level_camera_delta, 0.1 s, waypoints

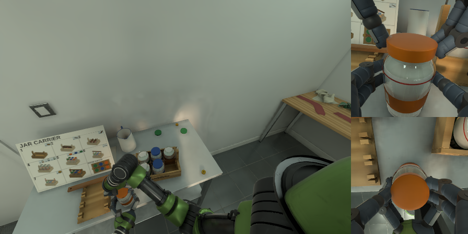R -264 688 238, -4 100 8, 92 0 38, 48, tips 0 -33 145, 12 31 147, -12 32 146. L -260 742 233, -33 21 92, 94 0 34, 63, tips 0 38 144, 12 -42 147, -12 -42 147. Base. Head -20 41. Camera 808, 0 65 76, 100 0 0

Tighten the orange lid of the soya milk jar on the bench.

R501500500500513500486t500535486i500474492m500472492 L500500500500500500486t500465490i500532493m500531493 B500499500
